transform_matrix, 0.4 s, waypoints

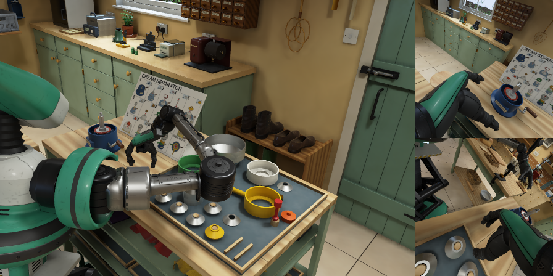R 434 -194 97, -1 0 -100, 0 100 0, 62, tips 15 9 125, 24 85 126, 6 86 125, -10 40 66, -22 39 59. L 577 242 171, 25 -78 -57, -95 -30 1, 96, tips 15 12 123, 23 -106 124, 6 -106 125, -10 -40 66, -21 -39 60. Base. Camera -562 -569 738, 88 13 -45, 17 -98 5
right matrix: -1.000 0.004 -0.005 0.434 0.004 1.000 0.004 -0.194 0.005 0.004 -1.000 0.097; gripper: 0.062; thumb: 0.015 0.009 0.125; index: 0.024 0.085 0.126; middle: 0.006 0.086 0.125; ring: -0.010 0.040 0.066; little: -0.022 0.039 0.059
left matrix: 0.180 -0.952 0.246 0.577 -0.543 -0.305 -0.783 0.242 0.820 0.008 -0.572 0.171; gripper: 0.096; thumb: 0.015 0.012 0.123; index: 0.023 -0.106 0.124; middle: 0.006 -0.106 0.125; ring: -0.010 -0.040 0.066; little: -0.021 -0.039 0.060
base: 0.000 0.000 0.000

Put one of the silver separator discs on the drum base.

right matrix: -0.989 -0.144 -0.013 0.397 -0.144 0.990 0.002 -0.233 0.013 0.004 -1.000 0.055; ring: -0.010 0.040 0.067; little: -0.021 0.039 0.060
left matrix: 0.181 -0.952 0.246 0.577 -0.543 -0.305 -0.782 0.242 0.820 0.008 -0.573 0.171; middle: 0.005 -0.106 0.125; little: -0.021 -0.038 0.061
